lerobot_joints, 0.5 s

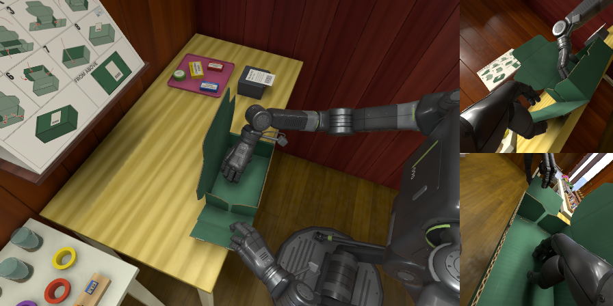R joints 49 9 -43 73 63 -77 -49, 512 18 18, 5 1 -100, 7 100 2, 30, tips 14 24 124, 21 69 125, 4 69 126, -12 69 121, -28 72 109. L joints 68 80 -115 128 116 41 -58, 408 238 82, 67 -21 -72, -61 40 -68, 42, tips 16 -17 124, 23 -74 125, 6 -74 125, -10 -41 67, -21 -39 60. Torso joints 287. Base. Camera 338 496 852, 24 -53 -81, -89 -46 4
{"right_j1.pos": 49.0, "right_j2.pos": 9.4, "right_j3.pos": -42.5, "right_j4.pos": 73.5, "right_j5.pos": 62.8, "right_j6.pos": -76.6, "right_j7.pos": -48.8, "right_grip.pos": 31, "right_thumb_x.pos": 14.5, "right_thumb_y.pos": 24.3, "right_thumb_z.pos": 124.5, "right_index_x.pos": 20.9, "right_index_y.pos": 69.2, "right_index_z.pos": 125.3, "right_middle_x.pos": 3.8, "right_middle_y.pos": 69.1, "right_middle_z.pos": 125.5, "right_ring_x.pos": -12.4, "right_ring_y.pos": 69.5, "right_ring_z.pos": 121.1, "right_little_x.pos": -27.5, "right_little_y.pos": 72.0, "right_little_z.pos": 109.2, "left_j1.pos": 68.3, "left_j2.pos": 79.6, "left_j3.pos": -114.6, "left_j4.pos": 128.2, "left_j5.pos": 115.5, "left_j6.pos": 41.2, "left_j7.pos": -58.1, "left_grip.pos": 44, "left_thumb_x.pos": 15.8, "left_thumb_y.pos": -16.8, "left_thumb_z.pos": 124.2, "left_index_x.pos": 23.4, "left_index_y.pos": -74.2, "left_index_z.pos": 125.4, "left_middle_x.pos": 6.4, "left_middle_y.pos": -74.3, "left_middle_z.pos": 125.0, "left_ring_x.pos": -9.5, "left_ring_y.pos": -40.5, "left_ring_z.pos": 66.6, "left_little_x.pos": -21.3, "left_little_y.pos": -39.2, "left_little_z.pos": 60.0, "t1.pos": 286.7, "forward.pos": 0.0, "left.pos": 0.0, "turn_left.pos": 0.0}

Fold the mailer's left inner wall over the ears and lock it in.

{"right_j1.pos": 47.9, "right_j2.pos": 9.5, "right_j3.pos": -42.4, "right_j4.pos": 72.5, "right_j5.pos": 63.3, "right_j6.pos": -75.5, "right_j7.pos": -50.3, "right_grip.pos": 30, "right_thumb_x.pos": 15.2, "right_thumb_y.pos": 24.8, "right_thumb_z.pos": 124.8, "right_index_x.pos": 20.9, "right_index_y.pos": 69.6, "right_index_z.pos": 125.5, "right_middle_x.pos": 3.8, "right_middle_y.pos": 69.3, "right_middle_z.pos": 125.6, "right_ring_x.pos": -12.4, "right_ring_y.pos": 69.5, "right_ring_z.pos": 121.1, "right_little_x.pos": -27.2, "right_little_y.pos": 71.2, "right_little_z.pos": 109.2, "left_j1.pos": 76.5, "left_j2.pos": 72.3, "left_j3.pos": -112.7, "left_j4.pos": 136.4, "left_j5.pos": 135.2, "left_j6.pos": 44.9, "left_j7.pos": -75.9, "left_grip.pos": 39, "left_thumb_x.pos": 14.3, "left_thumb_y.pos": -21.5, "left_thumb_z.pos": 124.4, "left_index_x.pos": 23.6, "left_index_y.pos": -74.6, "left_index_z.pos": 125.4, "left_middle_x.pos": 6.3, "left_middle_y.pos": -74.8, "left_middle_z.pos": 125.0, "left_ring_x.pos": -9.5, "left_ring_y.pos": -40.5, "left_ring_z.pos": 66.6, "left_little_x.pos": -21.1, "left_little_y.pos": -39.3, "left_little_z.pos": 60.2, "t1.pos": 287.4, "forward.pos": 0.0, "left.pos": 0.0, "turn_left.pos": 0.0}
